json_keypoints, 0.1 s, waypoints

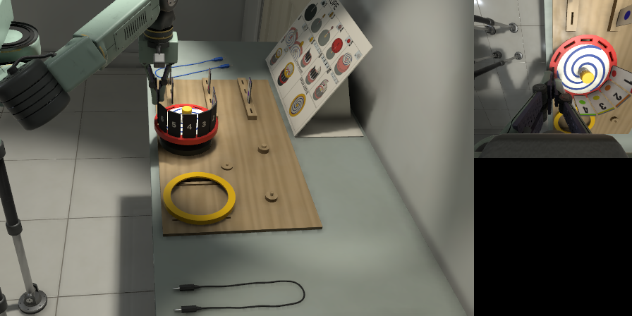R 547 -34 145, 0 0 -100, 100 -1 0, 2. Base. Camera 510 -1135 826, 17 77 -61, 99 -15 9
{"arm": {"points": [547.5, -34.4, 264.7, 536.3, -34.2, 144.8, 558.1, -34.3, 144.7]}, "base": [0.0, 0.0, 0.000]}

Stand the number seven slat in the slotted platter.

{"arm": {"points": [546.8, -34.3, 257.6, 536.9, -34.4, 137.6, 556.9, -34.0, 137.6]}}
